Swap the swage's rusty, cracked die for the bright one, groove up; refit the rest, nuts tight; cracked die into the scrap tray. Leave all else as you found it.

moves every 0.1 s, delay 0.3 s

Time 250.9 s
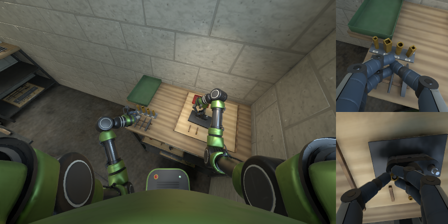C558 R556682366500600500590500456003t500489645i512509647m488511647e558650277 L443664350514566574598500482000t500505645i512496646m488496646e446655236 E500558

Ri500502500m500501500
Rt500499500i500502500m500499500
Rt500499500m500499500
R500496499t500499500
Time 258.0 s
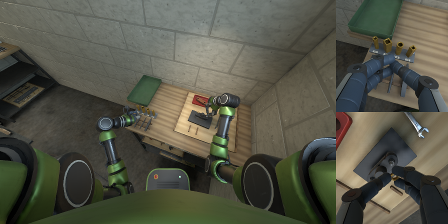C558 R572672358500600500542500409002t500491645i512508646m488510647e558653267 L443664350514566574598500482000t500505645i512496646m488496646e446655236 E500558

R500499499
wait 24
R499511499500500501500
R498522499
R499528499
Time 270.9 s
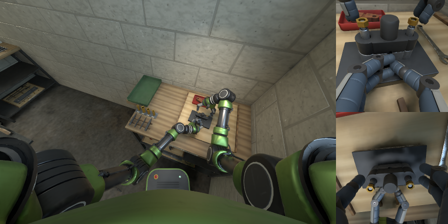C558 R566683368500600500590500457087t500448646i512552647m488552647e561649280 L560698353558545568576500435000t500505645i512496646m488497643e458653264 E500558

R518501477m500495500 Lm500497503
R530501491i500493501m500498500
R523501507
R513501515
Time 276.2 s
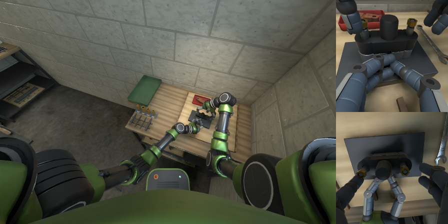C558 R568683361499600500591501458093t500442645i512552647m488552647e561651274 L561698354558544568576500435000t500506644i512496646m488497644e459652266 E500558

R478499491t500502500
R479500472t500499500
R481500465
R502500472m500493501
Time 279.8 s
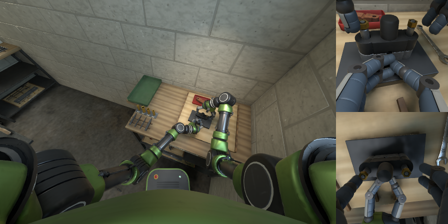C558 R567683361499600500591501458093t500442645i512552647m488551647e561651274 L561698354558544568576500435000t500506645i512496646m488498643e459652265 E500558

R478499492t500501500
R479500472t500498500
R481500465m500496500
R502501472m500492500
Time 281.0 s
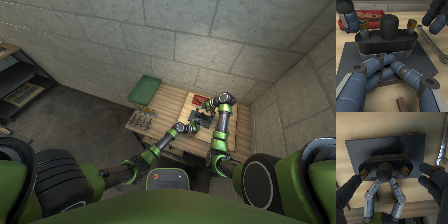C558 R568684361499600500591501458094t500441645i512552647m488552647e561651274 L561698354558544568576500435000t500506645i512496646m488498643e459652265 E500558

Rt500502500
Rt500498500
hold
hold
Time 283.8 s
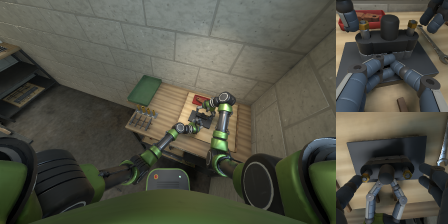C558 R568684362500600500590501457093t500442645i512551647m488552647e561651274 L561698354558544568576500435000t500506645i512496646m488498643e459652265 E500558

R478500492t500501500
R479500473t500499500
R481500465t500498500
R502500471m500491501
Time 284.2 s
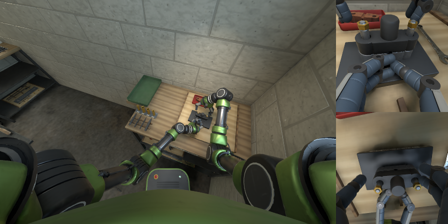C558 R565684369500600500590500457087t500449646i512552647m488553647e561649280 L560698353558545568576500435000t500506645i512496646m488498643e459652264 E500558

R526502482i500496500
R528502499i500492501m500499500
R517501512i500497500 Lt500498500
R513500516i500499500
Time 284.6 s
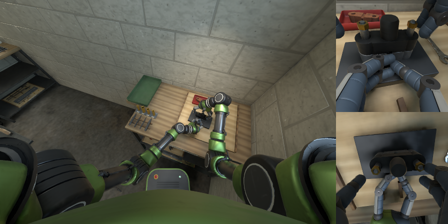C558 R562684360500600500590500457090t500447646i512556646m488552647e559652272 L560698354558545568576500435000t500506644i512496646m488498643e459652265 E500558

R515500517t500505500
R503500524 Lt500498499
R486500529t500508501
R477499515
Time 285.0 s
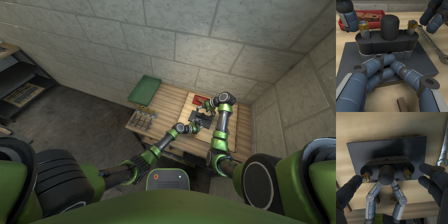C558 R568684362500600500590501457093t500442645i512551647m488551647e561651274 L561698354558545568576500435000t500506645i512496646m488498643e459652265 E500558

R478499492t500501500
R479500472t500499500
R481500465t500498500
R502500471m500491501
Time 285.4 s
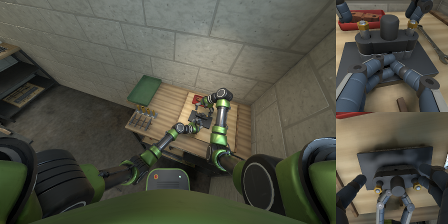C558 R565684369500600500590500457086t500449646i512551647m488553647e561649280 L560698353558545568576500435000t500506645i512496646m488498643e459652264 E500558

R526501482
R528501499i500492501m500499500
R517501513i500497500
R512501516i500499500
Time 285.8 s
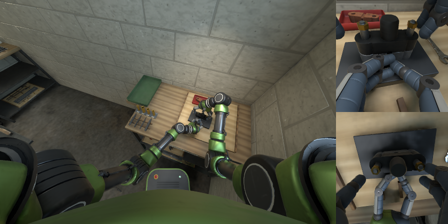C558 R562684360500600500590500457090t500447646i512556646m488552647e559652272 L560698354558545568576500435000t500506645i512496646m488497643e459652265 E500558

R515500517t500504500
R504500524t500506501i500501500
R486500529t500508501
R477499515
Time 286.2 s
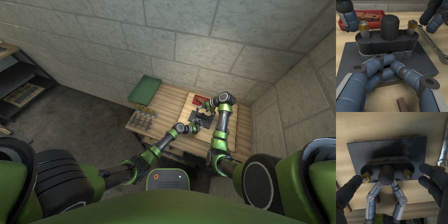C558 R568684362500600500590501457093t500442645i512551646m488552647e561651274 L561698354558545568576500435000t500506645i512496646m488498643e459652265 E500558

R478500492t500501500
R479500472t500499500
R481500465t500498500
R502500471m500491501
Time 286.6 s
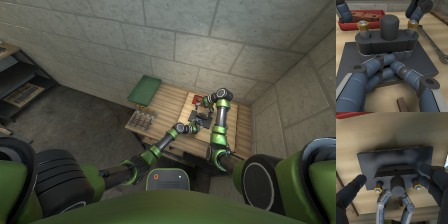C558 R565684369500600500590500457087t500449646i512552646m488553646e561649280 L560698353558545568576500435000t500506645i512496646m488498643e459652264 E500558

R526501482
R528501499i500492501m500499500
R517501513i500497501
R513501516i500499500
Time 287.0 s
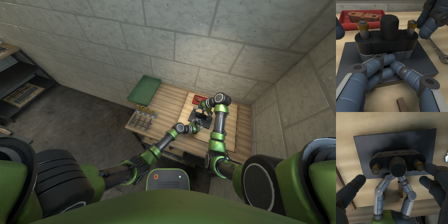C558 R562684360500600500590500457090t500447646i512556646m488552646e559652272 L560698354558545568576500435000t500506645i512496646m488497643e459652265 E500558

R515500516t500505500
R504500523t500507500
R485500529t500508501
R477499515 Lt500499499
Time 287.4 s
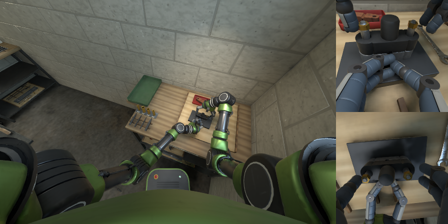C558 R568684362500600500590501457093t500441645i512552647m488552646e561651274 L561698354558545568576500435000t500506645i512496646m488498643e459652265 E500558

R477499492t500500501
R479500473t500498500
R478500465
R488500470m500491501
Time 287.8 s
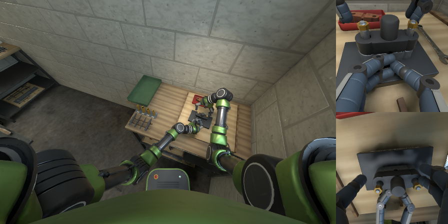C558 R565684369500600500590500457086t500449646i512552646m488553646e561649280 L560698353558545568576500435000t500506645i512496646m488498643e459652264 E500558

R502498479
R512485495i500489502m500499501
R516472511
R517468525i500498500 Lt500498500
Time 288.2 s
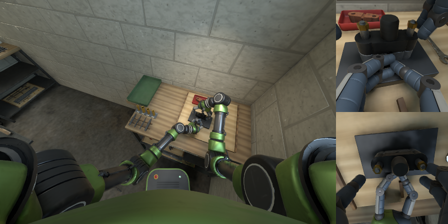C558 R560684360500600500590500457092t500447646i512559645m488552646e558652272 L560698354558545568576500435000t500506644i512496646m488497643e458652265 E500558

R518473533
R514483527i500501500
R509491517i500501500
hold
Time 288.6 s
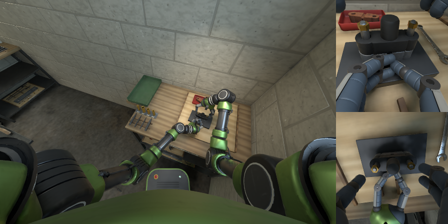C558 R565676363500600500590500457088t500447646i512551647m488552647e560651275 L560698354558545568576500435000t500506645i512496646m488498643e459652265 E500558

hold
hold
hold
Rt500499500i500502500m500501500
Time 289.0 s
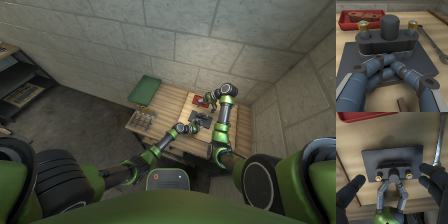C558 R568673368500600500590500457088t500447646i512552647m488552647e563648283 L560698353558545568576500435000t500506645i512496646m488498643e459652264 E500558

Rt500493501i500507501m500506501
Rt500486501i500514501m500514501
Rt500483500i500513501m500514500
Rt500487500i500515499m500515499
Rt500491499
hold
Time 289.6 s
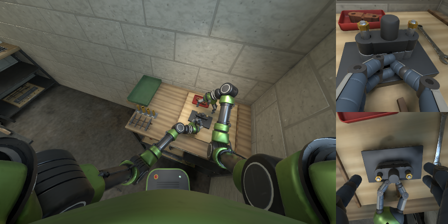C558 R568673368500600500590500457109t500437647i512562648m488562648e563648283 L560698354558545568576500435000t500506645i512496646m488498643e459652265 E500558

hold
hold
R511506500t500508500i500491500m500491500
R523512500501500500500t500512500i500488500m500488500
R540520501501499500500t500511500i500489500m500490500
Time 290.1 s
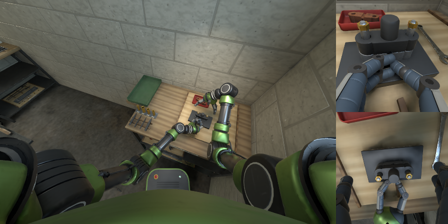C558 R568673368500600500590500457126t500425646i512574646m488574647e563648283 L560698354558545568576500435000t500506645i512496646m488498643e459652265 E500558

R553526501502499500500t500510499i500489499m500490499
R562530501502499499500t500511499i500489499m500490499
R565532501503499499500t500511500i500489500m500490500
R565531501t500512500i500487499m500489500
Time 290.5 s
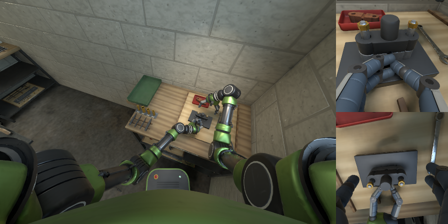C558 R575677369500600501590501457108t500437646i512562647m488562647e565648283 L560698354558545568576500435000t500506645i512496646m488498643e459652265 E500558

R562530501503499499500t500512496i500487494m500488497
R552525500t500512493i500487490m500489494
R540520500t500513486i500487486m500488487
R524512500t500512488i500489490m500488487
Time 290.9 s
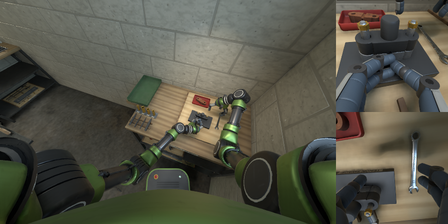C558 R595687369500600503591501458080t500451646i512546646m488549647e571646284 L560698354558545568576500435000t500506645i512496646m488498643e459652265 E500558

R512506500t500511491i500490494m500489490
Rt500510496i500490498m500490495 Lm500496503
Rt500509498i500494499m500491498
Ri500495500m500495500 Lt500499499
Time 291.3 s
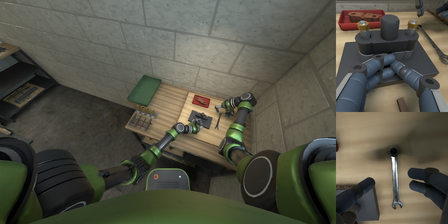C558 R607693369500600505591502459047t500467632i512530632m488532633e577643286 L560698354558545568576500435000t500506645i512496646m488498643e459652265 E500558

Rt500504500i500497500m500495500
Rt500502499i500498499m500499499
R500507499t500501500i500499500m500499500
R499520498m500499500
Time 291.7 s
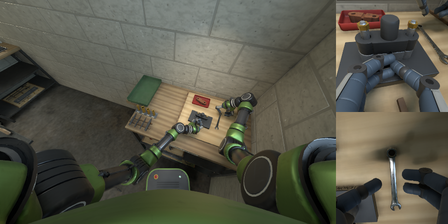C558 R608693369501600505591501458029t500477629i512522631m488523630e578643286 L560698354558545568576500435000t500506645i512496646m488498643e459652265 E500558

R499531497501500499500
R499537498
R500534499
R500527499
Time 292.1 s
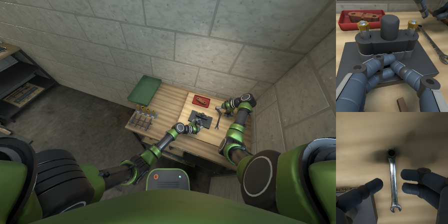C558 R608696369501600505591501458026t500478629i512521631m488521630e578643286 L560698354558545568576500435000t500506645i512496646m488498643e459652265 E500558

R500518499500500500500
hold
hold
hold
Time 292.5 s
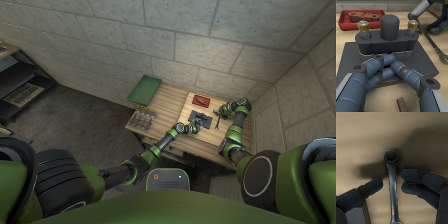C558 R607706369502600506591501458025t500478629i512521631m488521630e577644285 L560698354558545568576500435000t500506645i512496646m488498643e459652265 E500558

Rt500500501
hold
Rt500503501i500496500m500496500
Rt500504500i500495500
Rt500505500i500495500m500495500
Rt500505500i500495500m500495500
Rt500504500i500495500m500495500
